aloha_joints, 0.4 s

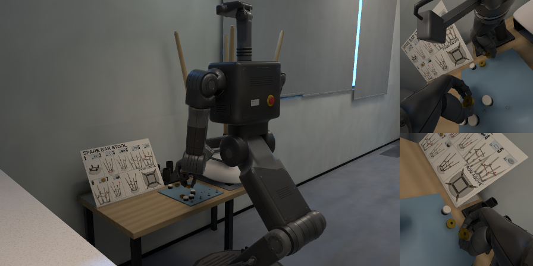R joints 26 9 -37 62 25 -40 -5, 510 -72 607, 0 0 -100, 86 51 0, 22, tips 15 29 124, 24 66 125, 6 66 126, -10 43 56, -22 42 50. L joints 8 3 -53 85 -30 -78 80, 357 12 621, 1 0 -100, -93 -37 -1, 21, tips 15 -29 124, 25 -65 125, 7 -66 125, -10 -42 56, -22 -42 51. Torso joints 300. Base. Camera -958 1118 1266, 73 -66 -21, -67 -74 0
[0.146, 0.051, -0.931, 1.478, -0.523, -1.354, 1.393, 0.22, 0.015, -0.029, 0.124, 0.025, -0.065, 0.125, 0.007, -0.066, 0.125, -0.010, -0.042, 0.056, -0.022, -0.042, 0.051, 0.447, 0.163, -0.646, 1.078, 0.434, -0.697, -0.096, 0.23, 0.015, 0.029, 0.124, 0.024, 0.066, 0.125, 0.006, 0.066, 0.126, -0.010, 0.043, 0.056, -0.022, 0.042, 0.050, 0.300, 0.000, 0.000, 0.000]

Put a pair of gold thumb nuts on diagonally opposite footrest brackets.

[0.023, 0.038, -0.998, 1.806, -0.710, -1.691, 1.398, 0.07, 0.017, -0.046, 0.119, 0.023, -0.055, 0.123, 0.006, -0.057, 0.122, -0.011, -0.042, 0.056, -0.022, -0.042, 0.051, 0.297, 0.283, -0.615, 1.468, 0.368, -0.884, 0.015, 0.07, 0.016, 0.046, 0.119, 0.023, 0.059, 0.123, 0.006, 0.057, 0.123, -0.010, 0.043, 0.056, -0.021, 0.041, 0.051, 0.300, 0.000, 0.000, 0.000]
